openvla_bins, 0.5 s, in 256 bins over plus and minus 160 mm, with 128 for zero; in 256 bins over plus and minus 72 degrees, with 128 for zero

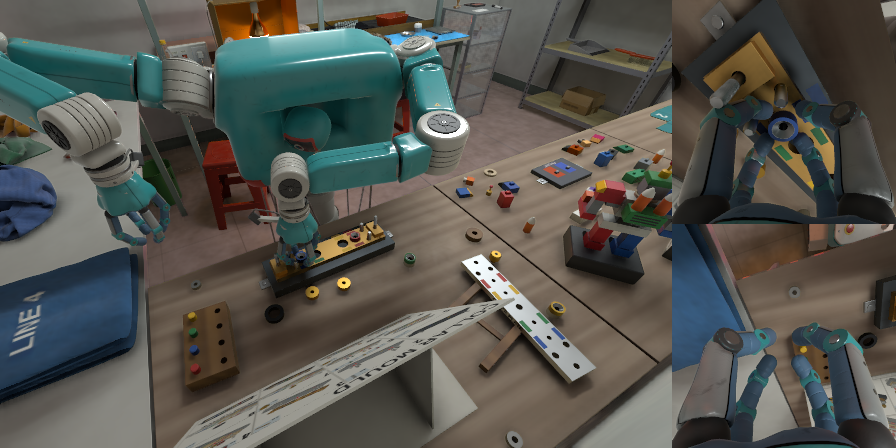R -345 17 575, 4 73 68, 82 37 -43, 24, tips 0 -18 123, 19 0 123, 0 19 123, -19 0 123. L -80 72 702, 2 73 68, -61 -53 58, 32, tips 0 23 123, 22 0 123, 0 -22 123, -22 0 123. Base. Camera 576, -3 -73 -68

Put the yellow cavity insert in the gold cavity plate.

128 128 128 128 128 128 50 128 128 128 128 128 128 128 128 128 128 128 128 152 104 97 128 125 125 84 128 132 128 132 128 128 128 124 128 124 128 128 128 128 128
